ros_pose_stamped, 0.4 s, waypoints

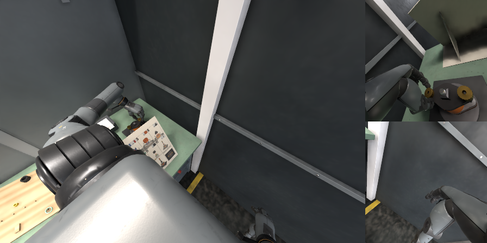R 293 -197 834, 1 1 -100, 100 0 1, 96, tips 17 -13 122, 29 106 123, 6 107 125, -18 107 121. L 327 621 901, 5 -3 -100, -56 83 -6, 13, tips 17 -26 123, 25 -66 125, 6 -44 75, -13 -40 67. Base. Head 40 52. Camera 108 49 1543, 48 40 -78, 64 -77 0
right_pose: {position: {x: 0.2933, y: -0.1969, z: 0.8343}, orientation: {x: 0.707, y: 0.707, z: 0.005, w: 0.000}}
right_gripper: {position: 0.0960}
right_thumb: {thumb_x: 0.0168, thumb_y: -0.0128, thumb_z: 0.1219}
right_index: {index_x: 0.0291, index_y: 0.1060, index_z: 0.1235}
right_middle: {middle_x: 0.0056, middle_y: 0.1070, middle_z: 0.1246}
right_ring: {ring_x: -0.0180, ring_y: 0.1068, ring_z: 0.1211}
left_pose: {position: {x: 0.3273, y: 0.6208, z: 0.9006}, orientation: {x: -0.291, y: 0.956, z: -0.023, w: 0.019}}
left_gripper: {position: 0.0126}
left_thumb: {thumb_x: 0.0169, thumb_y: -0.0258, thumb_z: 0.1235}
left_index: {index_x: 0.0252, index_y: -0.0659, index_z: 0.1253}
left_middle: {middle_x: 0.0056, middle_y: -0.0438, middle_z: 0.0749}
left_ring: {ring_x: -0.0131, ring_y: -0.0403, ring_z: 0.0666}
base: {forward: 0.0000, left: 0.0000, turn_left: 0.000}
head: {pan: 0.698, tilt: 0.900}

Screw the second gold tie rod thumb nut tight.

right_thumb: {thumb_x: 0.0168, thumb_y: -0.0127, thumb_z: 0.1219}
right_index: {index_x: 0.0291, index_y: 0.1059, index_z: 0.1235}
left_pose: {position: {x: 0.3272, y: 0.6205, z: 0.9007}, orientation: {x: -0.291, y: 0.956, z: -0.023, w: 0.019}}
left_gripper: {position: 0.0000}
left_thumb: {thumb_x: 0.0189, thumb_y: -0.0469, thumb_z: 0.1173}
left_index: {index_x: 0.0236, index_y: -0.0428, index_z: 0.1168}
left_middle: {middle_x: 0.0056, middle_y: -0.0438, middle_z: 0.0724}
left_ring: {ring_x: -0.0131, ring_y: -0.0403, ring_z: 0.0641}
